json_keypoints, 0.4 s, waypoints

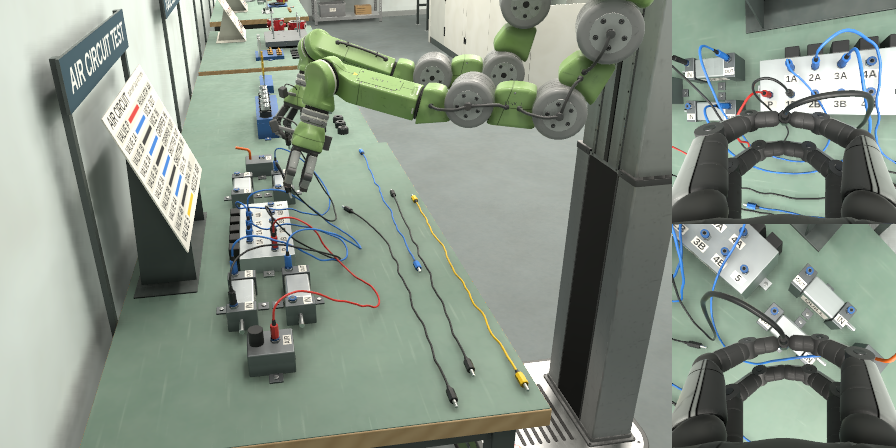R 653 -310 153, 33 18 -93, 67 -74 10, 7, tips 18 -11 130, 18 12 130, -18 5 131, -18 -5 131. L 670 23 155, 35 21 -91, -3 -97 -23, 7, tips 18 12 130, 18 -11 131, -18 -5 131, -18 5 131. Base. Camera 727 1345 709, -10 -89 -44, -99 13 -4
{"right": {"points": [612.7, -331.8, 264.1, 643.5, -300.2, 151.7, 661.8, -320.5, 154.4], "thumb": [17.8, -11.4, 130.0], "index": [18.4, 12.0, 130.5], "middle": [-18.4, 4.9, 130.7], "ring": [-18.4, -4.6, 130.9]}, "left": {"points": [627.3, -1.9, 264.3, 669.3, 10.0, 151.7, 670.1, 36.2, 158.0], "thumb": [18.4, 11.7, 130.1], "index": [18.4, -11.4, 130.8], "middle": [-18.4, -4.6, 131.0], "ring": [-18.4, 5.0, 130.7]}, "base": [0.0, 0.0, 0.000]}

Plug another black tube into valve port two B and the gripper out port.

{"right": {"points": [640.5, -298.3, 218.6, 688.7, -252.7, 118.1, 700.3, -268.9, 118.3], "thumb": [18.3, 6.4, 116.9], "index": [18.4, -14.6, 109.3], "middle": [-18.4, -22.5, 106.4], "ring": [-18.4, 23.2, 107.0]}, "left": {"points": [657.4, -25.6, 215.7, 723.6, -17.5, 115.5, 719.1, 2.0, 116.1], "thumb": [18.4, -5.6, 117.5], "index": [18.4, 16.5, 109.5], "middle": [-18.4, 23.1, 107.2], "ring": [-18.4, -22.1, 106.9]}, "base": [0.1, -0.1, 0.000]}
